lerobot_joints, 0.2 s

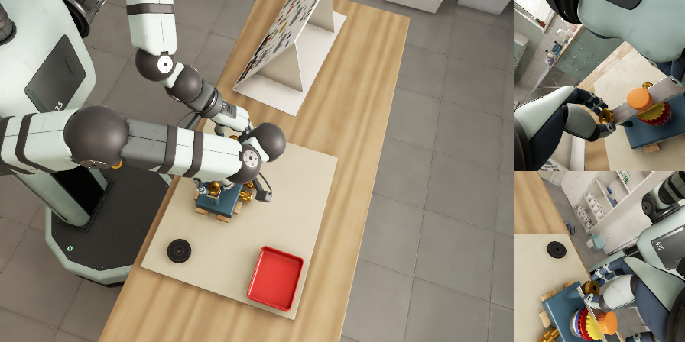R joints 119 -11 15 58 -45 -101 -133, 472 -57 132, -1 0 -100, -94 -33 1, 24, tips 13 21 105, 21 56 106, 4 58 106, -8 36 47. L joints 142 0 46 119 52 1 35, 471 69 131, 0 -1 -100, -96 -29 1, 23, tips 14 -20 104, 21 -56 106, 5 -56 105, -9 -36 46. Torso joints 699. Base. Camera 624 -369 936, -9 42 -90, 95 31 5
{"right_j1.pos": 118.5, "right_j2.pos": -11.4, "right_j3.pos": 14.6, "right_j4.pos": 58.4, "right_j5.pos": -44.8, "right_j6.pos": -100.6, "right_j7.pos": -133.2, "right_grip.pos": 29, "right_thumb_x.pos": 12.5, "right_thumb_y.pos": 20.8, "right_thumb_z.pos": 104.6, "right_index_x.pos": 20.9, "right_index_y.pos": 56.4, "right_index_z.pos": 105.5, "right_middle_x.pos": 4.3, "right_middle_y.pos": 57.5, "right_middle_z.pos": 105.9, "right_ring_x.pos": -8.2, "right_ring_y.pos": 35.9, "right_ring_z.pos": 47.1, "left_j1.pos": 142.2, "left_j2.pos": -0.2, "left_j3.pos": 45.6, "left_j4.pos": 119.2, "left_j5.pos": 52.0, "left_j6.pos": 1.2, "left_j7.pos": 35.0, "left_grip.pos": 29, "left_thumb_x.pos": 13.6, "left_thumb_y.pos": -20.4, "left_thumb_z.pos": 104.4, "left_index_x.pos": 21.0, "left_index_y.pos": -56.4, "left_index_z.pos": 106.1, "left_middle_x.pos": 4.7, "left_middle_y.pos": -56.4, "left_middle_z.pos": 104.7, "left_ring_x.pos": -8.9, "left_ring_y.pos": -36.4, "left_ring_z.pos": 46.5, "t1.pos": 699.4, "forward.pos": 0.0, "left.pos": 0.0, "turn_left.pos": 0.0}

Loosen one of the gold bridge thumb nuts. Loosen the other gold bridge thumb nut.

{"right_j1.pos": 118.8, "right_j2.pos": -7.5, "right_j3.pos": 18.1, "right_j4.pos": 60.4, "right_j5.pos": -38.9, "right_j6.pos": -97.9, "right_j7.pos": -127.7, "right_grip.pos": 41, "right_thumb_x.pos": 12.5, "right_thumb_y.pos": 14.8, "right_thumb_z.pos": 104.6, "right_index_x.pos": 20.9, "right_index_y.pos": 63.4, "right_index_z.pos": 105.5, "right_middle_x.pos": 4.3, "right_middle_y.pos": 62.5, "right_middle_z.pos": 105.9, "right_ring_x.pos": -8.2, "right_ring_y.pos": 34.9, "right_ring_z.pos": 49.1, "left_j1.pos": 143.0, "left_j2.pos": 5.1, "left_j3.pos": 43.9, "left_j4.pos": 122.3, "left_j5.pos": 45.7, "left_j6.pos": 6.9, "left_j7.pos": 21.7, "left_grip.pos": 41, "left_thumb_x.pos": 12.6, "left_thumb_y.pos": -14.4, "left_thumb_z.pos": 104.4, "left_index_x.pos": 20.0, "left_index_y.pos": -63.3, "left_index_z.pos": 105.1, "left_middle_x.pos": 4.7, "left_middle_y.pos": -62.4, "left_middle_z.pos": 104.7, "left_ring_x.pos": -8.9, "left_ring_y.pos": -35.4, "left_ring_z.pos": 48.5, "t1.pos": 699.4, "forward.pos": 0.0, "left.pos": 0.0, "turn_left.pos": 0.0}
